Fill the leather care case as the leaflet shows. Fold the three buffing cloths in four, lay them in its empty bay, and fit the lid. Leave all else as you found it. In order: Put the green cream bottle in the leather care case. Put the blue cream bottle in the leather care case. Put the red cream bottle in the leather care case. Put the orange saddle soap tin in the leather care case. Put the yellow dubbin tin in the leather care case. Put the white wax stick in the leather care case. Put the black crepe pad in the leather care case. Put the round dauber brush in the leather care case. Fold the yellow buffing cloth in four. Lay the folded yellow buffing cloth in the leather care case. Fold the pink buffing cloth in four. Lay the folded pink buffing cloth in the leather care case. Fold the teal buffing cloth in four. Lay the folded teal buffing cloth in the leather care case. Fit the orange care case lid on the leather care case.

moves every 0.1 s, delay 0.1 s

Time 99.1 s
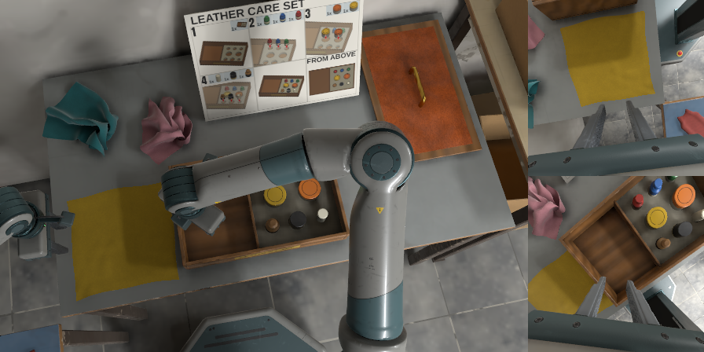C573 R469780308500600500582500442045e551692316 L392784298500600500517500401045e333731239

L519499491 B509513500
L518499491 B509512500
L517499491 B508512500
L517498491 B507511500
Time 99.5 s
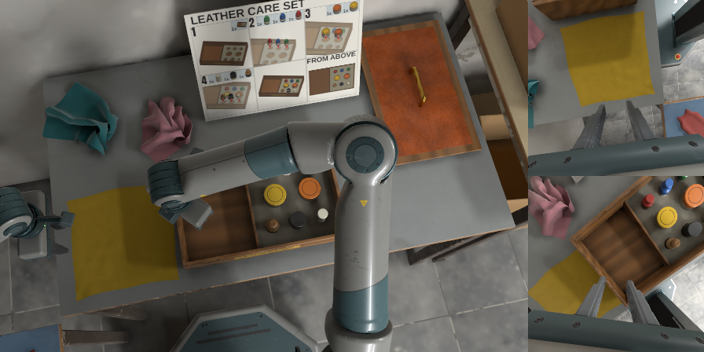C573 R462780311500600500582500442045e544692320 L392784299500600500517500401045e327729246

L516498491 B507510500
L515499492 B507510500
L514499493e505494507 B507509500
L513499494 B506508500
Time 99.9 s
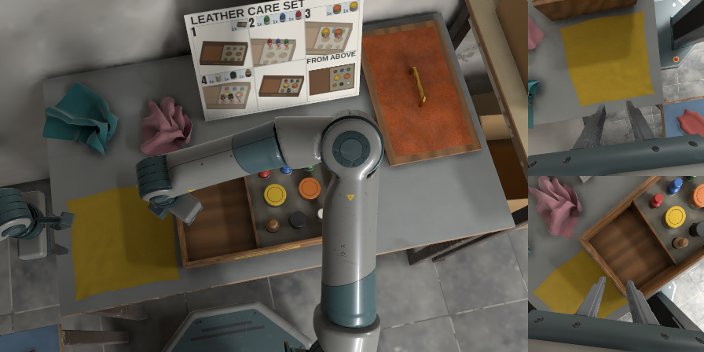C573 R457780313500600500582500442045e539692322 L392783298500600500517500401045e323728250

L512499494 B505507500
L511499494 B504507500
L509499494 B504506500
L508499495 B503505500
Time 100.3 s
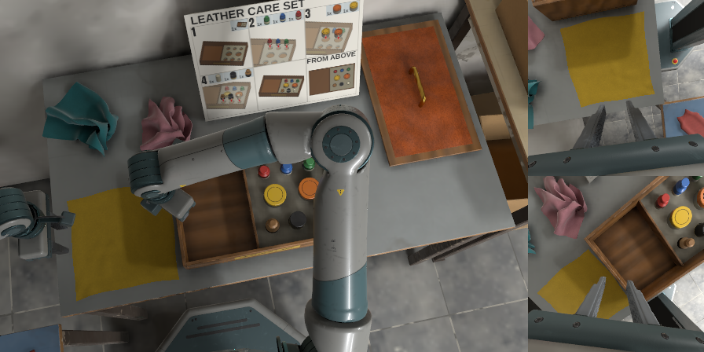C573 R454780315500600500582500442045e536692324 L392783298500600500517500401045e321726253

L507499497 B503504500
L506499497
L504499498 B501501500
L503499498
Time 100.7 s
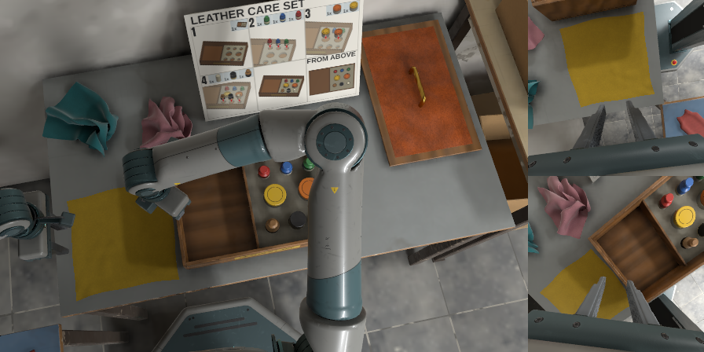C573 R452780316500600500582500442045e534692324 L392783298500600500517500401045e320726255

hold
L501499499
hold
hold
R500501498500503500500 L501502499
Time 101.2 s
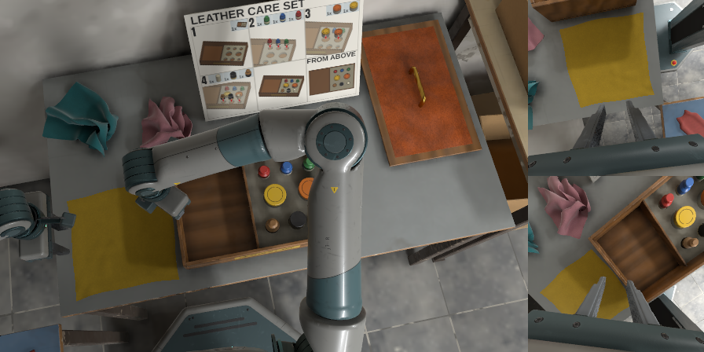C573 R452780316500600500582500442045e534692324 L393783298500600500517500401045e320726255

R499502497500506500500 L501505499
R497505496500510500500 L500509500500499500500
R496507496500514500500 L500512500500499500497
R495508495500516500500 L500514500
